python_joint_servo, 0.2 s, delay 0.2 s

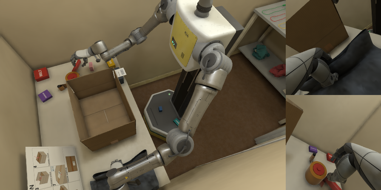R joints 18 27 -23 96 -13 -56 52, 719 -316 953, 41 -9 -91, 89 -19 42, 40, tips 14 22 134, 25 78 135, 6 79 135, -11 80 132. L joints 38 43 -22 49 87 -86 -95, 633 449 835, 0 1 -100, -3 100 1, 19, tips 17 -37 131, 24 -72 134, 7 -72 135, -11 -74 130. Torso joints 844. Base. Camera 564 565 1886, -19 -46 -87, -94 34 2
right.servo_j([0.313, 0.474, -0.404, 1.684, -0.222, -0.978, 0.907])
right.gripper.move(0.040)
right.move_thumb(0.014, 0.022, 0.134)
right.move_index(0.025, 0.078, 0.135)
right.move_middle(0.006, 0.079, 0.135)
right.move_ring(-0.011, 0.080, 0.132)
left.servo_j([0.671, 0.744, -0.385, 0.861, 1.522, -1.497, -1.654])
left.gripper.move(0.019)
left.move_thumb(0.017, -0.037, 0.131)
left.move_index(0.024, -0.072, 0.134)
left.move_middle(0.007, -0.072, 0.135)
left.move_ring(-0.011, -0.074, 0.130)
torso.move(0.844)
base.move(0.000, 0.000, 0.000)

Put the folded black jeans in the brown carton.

right.servo_j([0.315, 0.472, -0.405, 1.682, -0.224, -0.979, 0.907])
right.move_thumb(0.014, 0.023, 0.134)
right.move_index(0.025, 0.078, 0.136)
right.move_middle(0.007, 0.079, 0.135)
left.servo_j([0.664, 0.766, -0.407, 0.896, 1.474, -1.481, -1.628])
left.gripper.move(0.004)
left.move_thumb(0.020, -0.069, 0.116)
left.move_index(0.022, -0.048, 0.126)
left.move_middle(0.006, -0.056, 0.130)
left.move_ring(-0.011, -0.071, 0.130)
base.move(0.000, 0.000, -0.001)
